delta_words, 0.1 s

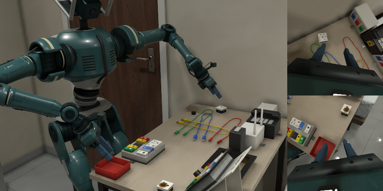R -159 564 1047, 57 82 5, 7 1 -100, 50. L 352 554 1619, 55 82 15, 24 1 -97, 59. Base. Camera 691, -2 32 95, 100 6 0

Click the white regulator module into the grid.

R right 0 L right 19 down 10 away 37 ccw 10 B500500500
